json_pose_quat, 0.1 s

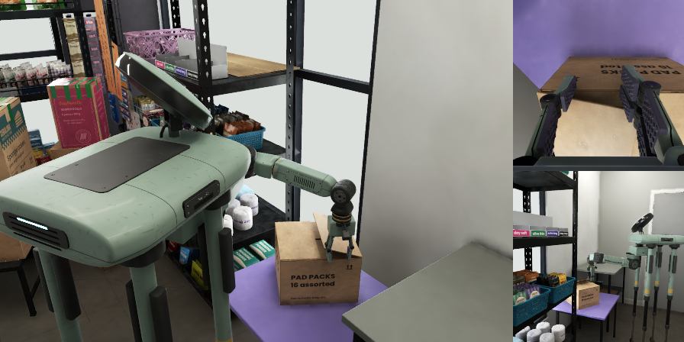R 609 -295 781, 1 0 -100, -50 87 0, 56. Base. Camera -600 -632 1641, 81 44 -40, 47 -88 -2
{"arm": {"position": [0.609, -0.295, 0.781], "rotation": [0.007, -0.256, 0.967, -0.001], "gripper": 0.056}, "base": [0.000, 0.000, 0.000]}

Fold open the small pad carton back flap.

{"arm": {"position": [0.614, -0.297, 0.794], "rotation": [0.052, -0.256, 0.965, 0.014]}}
